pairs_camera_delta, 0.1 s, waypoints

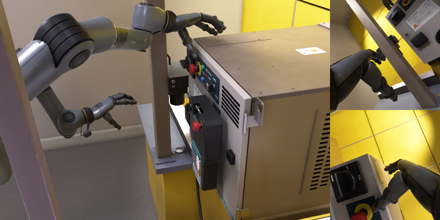R 132 -213 1051, 70 67 24, 58 -73 35, 96, tips 17 -16 121, 29 106 123, 6 107 125, -18 107 121. L -156 16 1304, 70 30 64, -48 87 11, 96, tips 17 13 122, 29 -106 123, 6 -107 125, -18 -107 121. Camera 1456, -5 -87 -48

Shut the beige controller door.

R: position x=+4 y=+0 z=+1 rotation rx=-0.1 ry=+0.2 rz=+0.2 grip=-5 thumb thumb_x=-2 thumb_y=+10 thumb_z=+2 index index_x=+0 index_y=+0 index_z=+0 middle middle_x=+0 middle_y=+0 middle_z=+0 ring ring_x=+0 ring_y=+0 ring_z=+0 | L: position x=+1 y=+0 z=+1 rotation rx=+0.0 ry=-0.1 rz=+0.1 thumb thumb_x=+0 thumb_y=+0 thumb_z=+0 index index_x=+0 index_y=+0 index_z=+0 middle middle_x=+0 middle_y=+0 middle_z=+0 ring ring_x=+0 ring_y=+0 ring_z=+0
